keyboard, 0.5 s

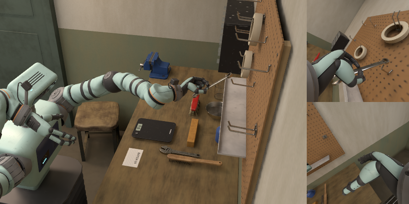R -262 650 794, 67 50 54, 50 24 -84, 81, tips 13 -10 103, 18 89 104, 3 90 105. L 204 665 1045, 98 10 -18, -19 5 -98, 5, tips 15 -26 91, 15 -47 92, 5 -38 53. Camera 1209, 0 57 82, 100 0 0

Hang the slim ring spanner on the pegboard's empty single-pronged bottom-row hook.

L> d7 f13 s2 x5
